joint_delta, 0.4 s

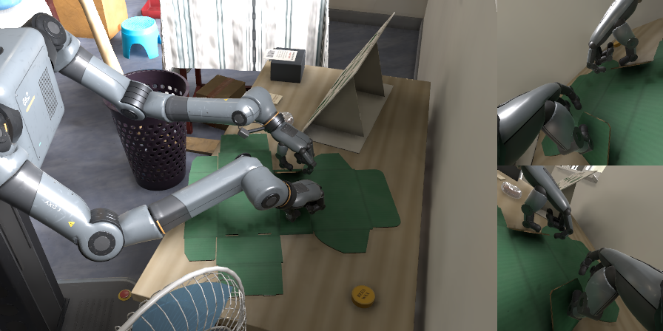R joints 36 12 -17 74 31 -54 -10, 732 -93 35, 19 12 -97, 83 51 23, 18, tips 20 23 107, 26 72 109, 6 44 75, -13 40 67. L joints 38 12 -21 72 31 -52 -7, 734 64 35, 19 -12 -97, -81 53 -23, 18, tips 21 -23 107, 26 -72 109, 6 -44 75, -13 -40 67. Torso joints 646. Base. Camera 565 -964 926, 2 76 -64, 100 -4 -2

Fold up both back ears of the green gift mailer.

R500501428454442580609502t498498502i500500500m500500499r500500500 L503499427449440579621502t497503501i500500500m500499500r500500500 B500500500
